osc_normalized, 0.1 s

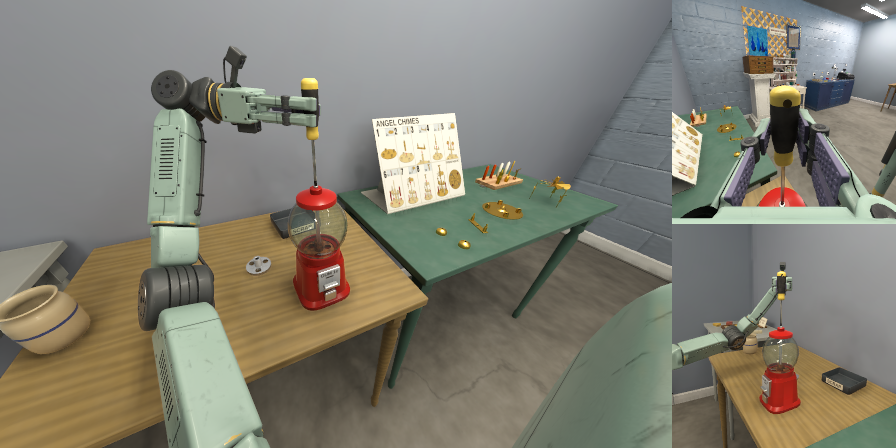R 640 -259 470, -65 -76 -7, -76 65 1, 31. Base. Camera 230 -49 522, 70 -46 -55, -55 -83 0

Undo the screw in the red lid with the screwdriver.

[0.000, 0.000, 0.000, 0.001, -0.001, 0.116, 0.69, 0.000, 0.000, 0.000]
